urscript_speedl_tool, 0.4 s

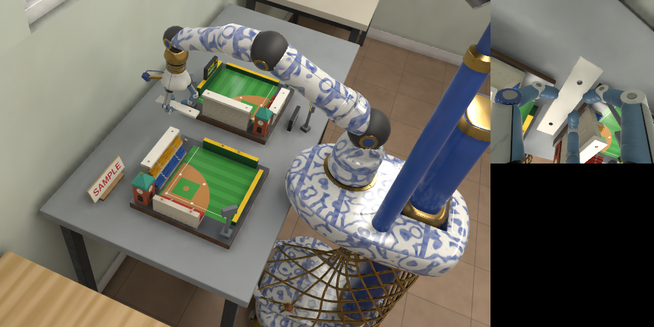R -112 1001 1123, -1 100 1, 38 -1 92, 37, tips 0 -30 133, 20 14 131, -20 14 131. Base. Camera 1934, 9 74 66, 99 -12 0

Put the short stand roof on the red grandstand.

speedl(in_tool([-0.101, -0.192, -0.126, -0.05, -0.01, 0.00]), a=5)
rq_move(216)
set_thumb([0.000, 0.000, 0.000])
set_index([0.000, 0.000, 0.000])
set_middle([0.000, 0.000, 0.000])
set_base([0.000, 0.000, 0.000])
